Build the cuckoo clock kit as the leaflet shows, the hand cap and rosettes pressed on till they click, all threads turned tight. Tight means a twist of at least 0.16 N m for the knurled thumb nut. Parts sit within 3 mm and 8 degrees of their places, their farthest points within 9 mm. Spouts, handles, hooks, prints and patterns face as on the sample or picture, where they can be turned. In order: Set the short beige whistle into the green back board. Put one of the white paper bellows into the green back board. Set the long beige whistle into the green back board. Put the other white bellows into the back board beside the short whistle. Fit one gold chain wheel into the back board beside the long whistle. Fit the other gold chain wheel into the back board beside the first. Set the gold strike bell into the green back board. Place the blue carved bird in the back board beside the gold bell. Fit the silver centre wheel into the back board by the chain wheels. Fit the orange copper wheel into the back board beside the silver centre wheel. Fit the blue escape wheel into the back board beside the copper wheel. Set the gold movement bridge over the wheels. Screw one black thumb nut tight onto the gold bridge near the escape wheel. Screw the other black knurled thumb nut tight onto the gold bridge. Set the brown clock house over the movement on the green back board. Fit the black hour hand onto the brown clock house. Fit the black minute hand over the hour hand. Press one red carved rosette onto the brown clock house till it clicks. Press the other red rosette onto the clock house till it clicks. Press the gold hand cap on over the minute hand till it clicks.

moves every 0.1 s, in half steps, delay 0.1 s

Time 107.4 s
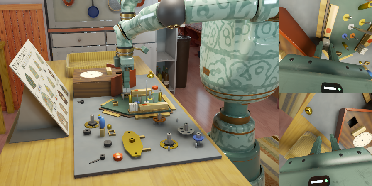C521 R488573595500600500467500405029e530500651 L488600530501600501520500402019e524521472

hold
hold
hold
L500506500
L500512497
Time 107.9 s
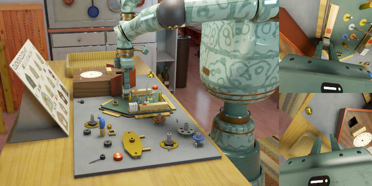C521 R489573595500600500467500405029e530500651 L488600530500600501520500402019e524521472

L501516498
L501518498
L502518501
L500514500
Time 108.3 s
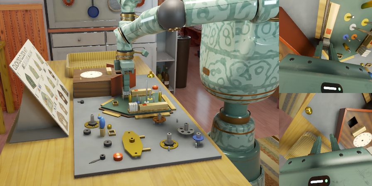C521 R489573595500600500467500405029e530500651 L487603529500600501520501402019e525523473

L500516500
L501518498
L501516498
L501512498498500499500
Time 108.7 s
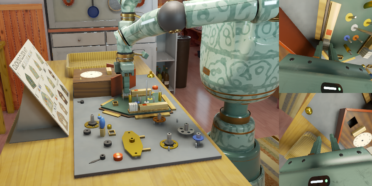C521 R489573595500600500467500405029e530500651 L488605530500600501519501402019e525524473

hold
R500502500
hold
L501506498
L501504498500500500510
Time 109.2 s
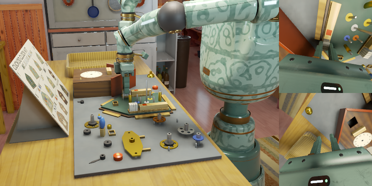C521 R489573595500600500467500405029e530501651 L488605530501600500519500402019e525524473

L501502498
hold
hold
L500498500
L500478500
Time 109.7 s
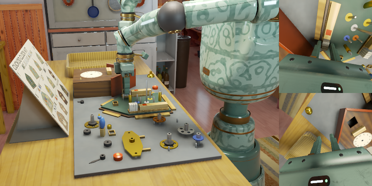C521 R489573595500600500467500405029e530501651 L488605529501600500519500402029e525524473

L498456496500502500500
L488438474500510500500
L476434451500518500500
L464452425500526500500
